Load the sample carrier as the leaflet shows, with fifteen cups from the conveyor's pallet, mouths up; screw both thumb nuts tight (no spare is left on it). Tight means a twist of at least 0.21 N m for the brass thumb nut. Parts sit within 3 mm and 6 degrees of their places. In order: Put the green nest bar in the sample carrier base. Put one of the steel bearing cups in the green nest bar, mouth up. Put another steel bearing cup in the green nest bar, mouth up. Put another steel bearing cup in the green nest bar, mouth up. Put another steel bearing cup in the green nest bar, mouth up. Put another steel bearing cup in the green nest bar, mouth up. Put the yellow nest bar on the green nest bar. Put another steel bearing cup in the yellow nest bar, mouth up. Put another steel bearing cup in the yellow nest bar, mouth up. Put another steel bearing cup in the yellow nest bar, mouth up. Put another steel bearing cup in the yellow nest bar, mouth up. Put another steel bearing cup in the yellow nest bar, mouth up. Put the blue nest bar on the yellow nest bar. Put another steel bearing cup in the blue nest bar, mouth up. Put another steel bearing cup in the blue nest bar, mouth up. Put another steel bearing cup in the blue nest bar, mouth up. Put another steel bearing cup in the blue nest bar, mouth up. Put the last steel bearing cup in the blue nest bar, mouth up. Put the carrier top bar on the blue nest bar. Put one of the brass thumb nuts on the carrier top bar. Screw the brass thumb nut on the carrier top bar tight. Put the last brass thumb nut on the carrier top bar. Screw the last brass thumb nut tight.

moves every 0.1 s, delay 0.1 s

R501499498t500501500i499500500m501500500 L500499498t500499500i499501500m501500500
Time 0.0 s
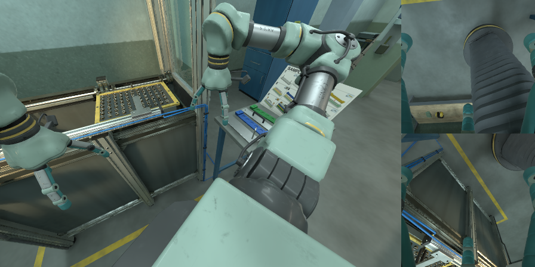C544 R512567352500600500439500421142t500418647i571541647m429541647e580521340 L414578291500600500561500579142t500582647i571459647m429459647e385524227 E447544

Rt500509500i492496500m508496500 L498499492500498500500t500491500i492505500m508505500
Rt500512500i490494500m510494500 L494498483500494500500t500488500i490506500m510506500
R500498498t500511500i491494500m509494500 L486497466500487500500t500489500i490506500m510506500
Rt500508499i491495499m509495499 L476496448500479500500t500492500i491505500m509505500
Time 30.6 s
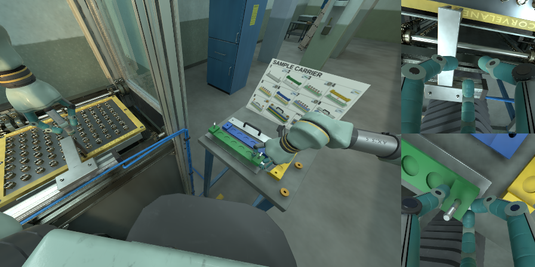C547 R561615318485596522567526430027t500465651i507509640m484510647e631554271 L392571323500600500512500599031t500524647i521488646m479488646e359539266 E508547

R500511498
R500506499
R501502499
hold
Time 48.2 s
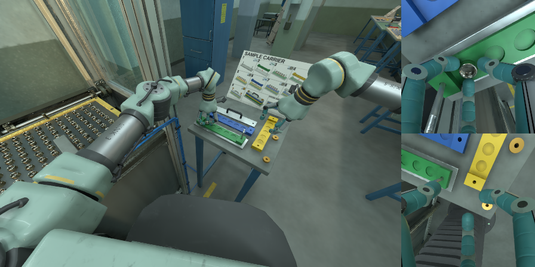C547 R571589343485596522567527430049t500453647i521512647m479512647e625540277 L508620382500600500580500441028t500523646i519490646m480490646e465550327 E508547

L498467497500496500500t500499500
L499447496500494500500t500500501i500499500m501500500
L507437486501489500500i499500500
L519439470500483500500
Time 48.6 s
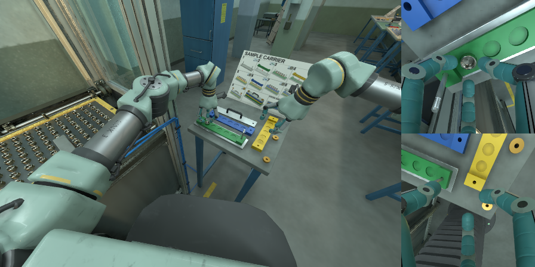C547 R571589343485596522567527430049t500453647i521512647m479512647e625540276 L508612382500600500582500443032t500523646i522488647m478488647e464545327 E508547

L526452453500477500500e488471498
L525468440500473500500
L513481434500472500500
L494487432500472499500
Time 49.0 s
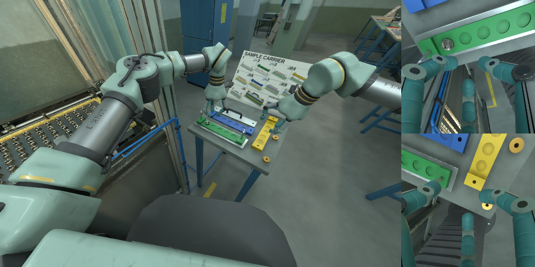C547 R571589343485596522567527430049t500453647i521512647m479512647e625540277 L515595371500600500593500463031t500524647i521488647m479488647e459534327 E508547

L476490432500472499500
L460491432499472499500
L449492432499471500500
L441491436499470500500
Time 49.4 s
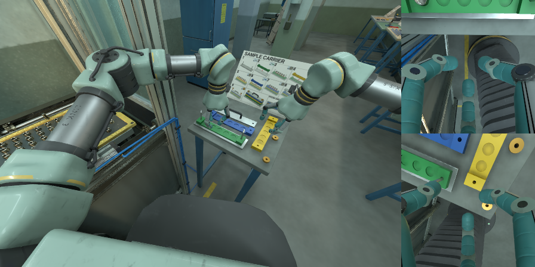C547 R571589343485596522567527430049t500453647i521512647m479512647e625540277 L511592349500600501600500493031t500524647i521488647m479488647e443531327 E508547

L434492441499470500500
L429492448499470500500
L425493452499470500500
L422493458498469500500
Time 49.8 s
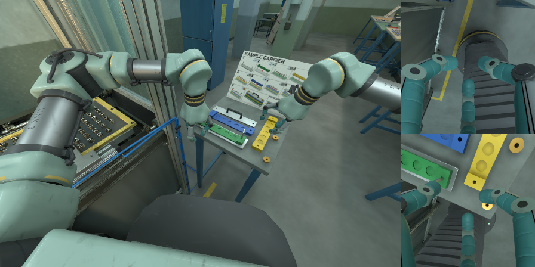C547 R571589343485596522567527430049t500453647i521512647m479512647e625540277 L492590330501600501597499526031t500524647i521488647m479488647e421531324 E508547

L419493464498469500500
L417494480499468500500
L416496497499468501500
L418498516499468501500
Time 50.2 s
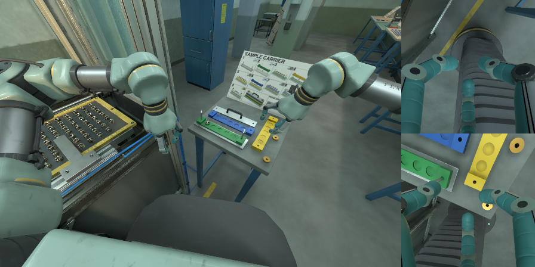C547 R571589343485596522567527430049t500453647i521512647m479512647e626540277 L466588319501600501582499557031t500524647i521488647m479488647e396533313 E508547

L420499529499469501500
L422500537499470500500
L423500541500471500500
L424502542500472501500
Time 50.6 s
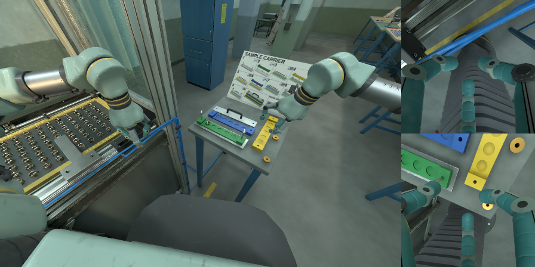C547 R571589344485596522567527430049t500453647i521512647m479512647e626540277 L441587326501600500558499582031t500524647i521488647m479488647e377536297 E508547

L424504542500473501500
L426511543500476501500
L428518544500480501500
L432528545501486501500
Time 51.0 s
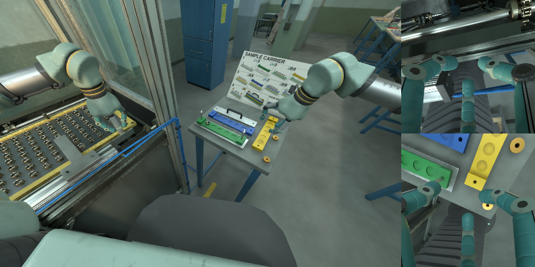C547 R571589344485596522567527430049t500453647i521512647m479512647e626540277 L416589340501600500530500595031t500524647i521488647m479488647e370539288 E508547

L435535545501490501500
L439538544501493501500
L443538541501494501500
L454532534501496501500
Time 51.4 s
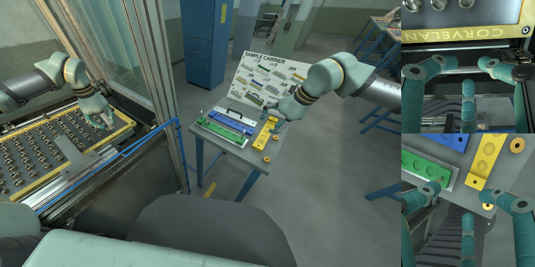C547 R571589344485596522567527430049t500453647i521512647m479512647e626540277 L395599355501600499516500599031t500524647i521488647m479488647e370542289 E508547

L465524525501497501500
L480514515
hold
L498501502501500501500
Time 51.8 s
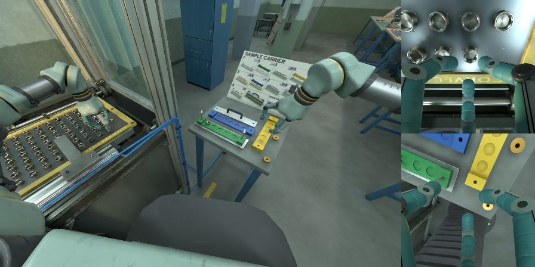C547 R571589343485596522567527430049t500453647i521512647m479512647e626540277 L382608364501600499512500599031t500524647i521488647m479488647e374546294 E508547

hold
hold
hold
L502502500
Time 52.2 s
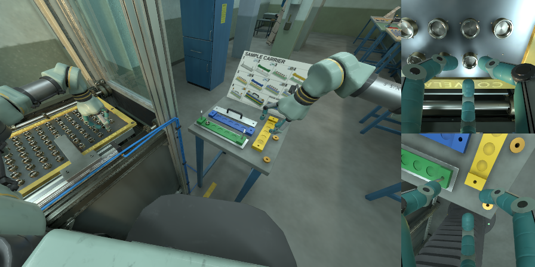C547 R571589343485596522567527430049t500453647i521512647m479512647e626540277 L381609365500600500512500599031t500524647i521488647m479488647e374546294 E508547

L503506500
L504511500500500501500
L504514500
L503514499
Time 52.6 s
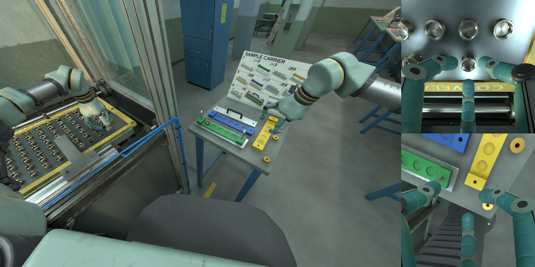C547 R571589344485596522567527430049t500453647i521512647m479512647e626540277 L382612366500600500512500599031t500524647i521488647m479488647e375547295 E508547

L501512499
L501507499
hold
hold
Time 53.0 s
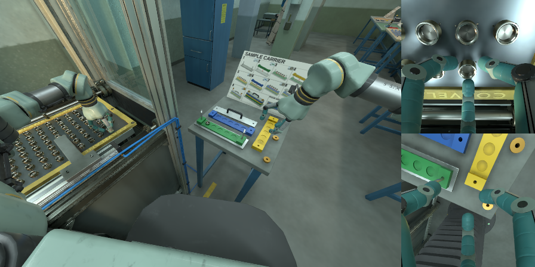C547 R571589343485596522567527430049t500453647i521512647m479512647e626540277 L382616366500600500512500599031t500524647i521488647m479488647e375549295 E508547

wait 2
Lt500494500i495503500m505502500
hold
Lt500494500m505502500
Lt500498499i498501499m502501499
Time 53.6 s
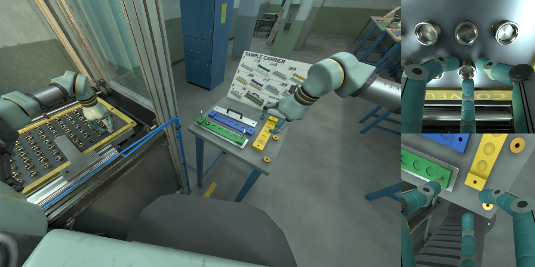C547 R571589343485596522567527430049t500453647i521512647m479512647e626540277 L382616366500600500512500599024t500520647i518490647m482490647e375549295 E508547

Lt500496498i495503497m505503497
Lt500495497i493504496m507504496
Lt500494498i493504497
hold
